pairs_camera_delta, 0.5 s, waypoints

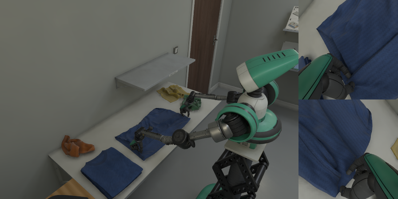R 331 145 1913, 29 89 35, -78 0 63, 18, tips 15 24 124, 15 70 125, 6 44 74, -10 40 66, -21 39 60. L -69 382 1558, 23 92 30, 63 10 -77, 1, tips 16 -35 122, 16 -59 123, 7 -44 69, -10 -40 62, -21 -40 55. Base. Camera 1170, -2 -85 -53

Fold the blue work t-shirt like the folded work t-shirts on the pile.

R: position x=-5 y=-36 z=-9 rotation rx=+3.8 ry=-2.8 rz=+4.4 grip=+1 thumb thumb_x=+0 thumb_y=-1 thumb_z=+0 index index_x=+0 index_y=+0 index_z=+0 middle middle_x=+0 middle_y=+0 middle_z=+0 ring ring_x=+0 ring_y=+0 ring_z=+0 little little_x=+0 little_y=+0 little_z=+0 | L: position x=-13 y=-32 z=-17 rotation rx=+4.3 ry=-2.3 rz=+3.5 grip=+7 thumb thumb_x=-1 thumb_y=+7 thumb_z=+2 index index_x=-1 index_y=-6 index_z=+2 middle middle_x=-1 middle_y=+0 middle_z=+4 ring ring_x=+0 ring_y=+0 ring_z=+3 little little_x=+0 little_y=+0 little_z=+2 | base forward=+0 left=+0 turn_left=+0.0
